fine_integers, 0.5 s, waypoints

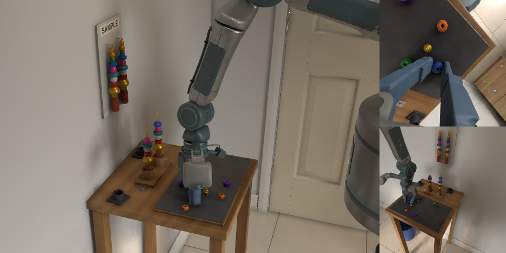R 520 231 822, -7 12 -99, -54 83 14, 23. Base. Camera -44 1178 1609, 47 -76 -45, -85 -53 1
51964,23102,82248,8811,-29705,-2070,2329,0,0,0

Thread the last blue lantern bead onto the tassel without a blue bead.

53411,22904,88944,8834,-29757,-2091,1742,-10,4,0
